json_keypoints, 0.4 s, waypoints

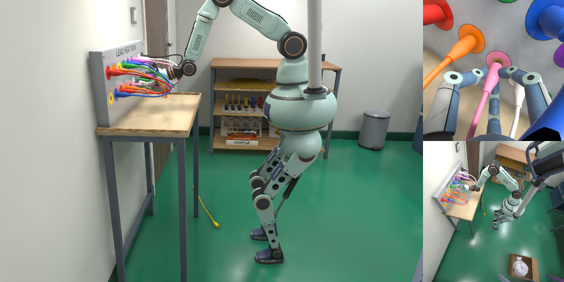R 680 23 936, 94 11 -33, 16 -98 12, 17, tips 0 -18 146, 14 9 145, -12 9 144. Base. Camera 273 1530 1245, 4 -93 -36, -100 -4 1
{"arm": {"points": [567.7, 9.5, 976.2, 677.1, 40.6, 933.8, 682.9, 4.8, 938.3], "thumb": [0.0, -17.8, 145.6], "index": [14.1, 8.7, 145.0], "middle": [-11.5, 8.6, 144.5]}, "base": [0.0, 0.0, 0.000]}

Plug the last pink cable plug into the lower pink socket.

{"arm": {"points": [575.8, 10.4, 976.1, 686.5, 34.0, 934.7, 689.9, 13.0, 937.3], "thumb": [0.0, 4.2, 133.6], "index": [-10.0, -6.3, 127.0], "middle": [12.4, -6.5, 126.4]}, "base": [0.1, 0.0, 0.000]}
